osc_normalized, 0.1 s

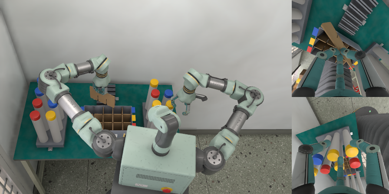R 402 -120 1080, 0 0 -100, -79 61 0, 58, tips 0 -37 147, 32 18 147, -32 19 147. L 477 321 999, 0 0 -100, 95 -31 0, 0, tips 0 8 146, 5 -5 146, -6 -5 146. Base. Camera -455 118 2264, 60 -3 -80, 11 -99 12

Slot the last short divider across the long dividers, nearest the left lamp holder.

[0.000, 0.000, 0.000, 0.000, 0.000, 0.000, 0.18, 0.000, 0.000, 0.000, 0.000, 0.000, 0.000, 0.000, 0.000, 0.000, -0.102, 0.033, -0.013, 0.004, 0.003, -0.272, 0.69, 0.000, 0.000, 0.000, 0.000, 0.000, 0.000, 0.000, 0.000, 0.000, 0.000, 0.000, 0.000]
